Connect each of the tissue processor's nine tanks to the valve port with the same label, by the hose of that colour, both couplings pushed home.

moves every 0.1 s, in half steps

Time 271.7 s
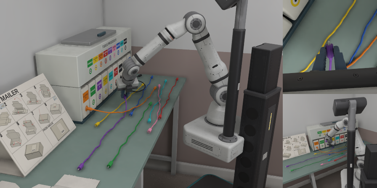C521 R475664673480586546592500540015e562558650

R453496491501446502500
R453498492500446500500
R454500494500444500500
R454502496500444500500
R454502501501444502500
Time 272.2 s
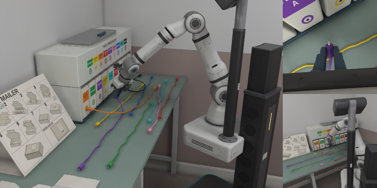C521 R464664672462586533566500575014e562558653

R454504503500446500500
R458504506502450499500
R461504505502456499500
R466506507500468500500
R471504508500478500500
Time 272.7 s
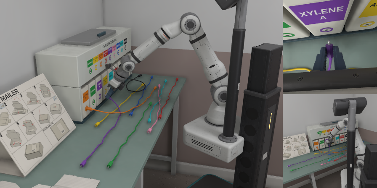C521 R453665673452586515530500595014e558560657

R481504506
R492500501501496502500
hold
hold
R513498496499504498500
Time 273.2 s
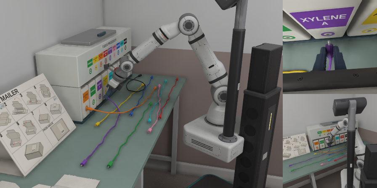C521 R451665674451586514527500596014e557561658

R523498494499510498500
R529496492499520496500
R527496493497530492500
R525498494497540491500
R525498494496546493500
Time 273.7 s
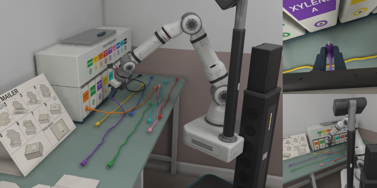C521 R458665672460589523550500587014e559560655

R519504494496550493500
R511512496493550492500
R501520497493548492500
R498524501492548494500
R497526499492548494500
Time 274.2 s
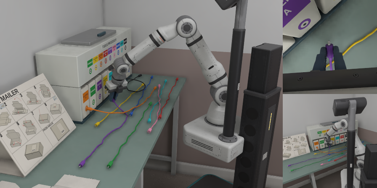C521 R460669671478592532582500557014e553563653

R497528499492546496500
R498530501492538496500
R500528500493530498500
R500524500
R500520500500506500500
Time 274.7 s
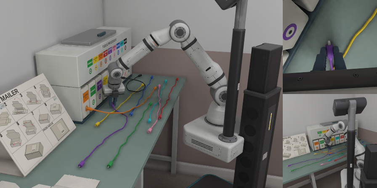C521 R460676671488594532594500534014e545569653

hold
hold
hold
hold
hold
R500502500500500500512
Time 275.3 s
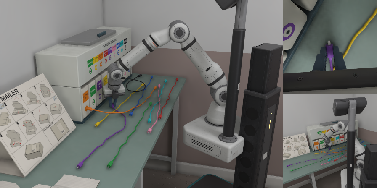C521 R460677671489594532594500534014e544569653

hold
hold
hold
hold
hold
R500486500
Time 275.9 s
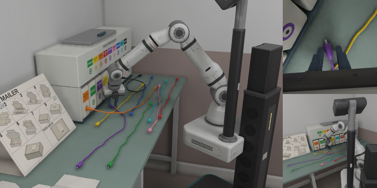C521 R460677671489594532594500534026e544569653

R500472500
R500458500
R502454499
R500460500
R502472499
